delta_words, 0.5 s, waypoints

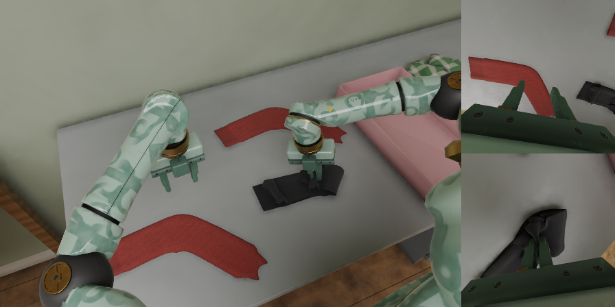R 221 726 496, 30 95 -8, 92 -31 -24, 6. L -119 605 401, 0 100 -1, 91 0 41, 52. Base. Camera 750, -1 78 62, 100 1 0

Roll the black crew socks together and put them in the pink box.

R right 4 up 7 near 1 tipaway 1 tipleft 3 close 2 L right 0 B500500500
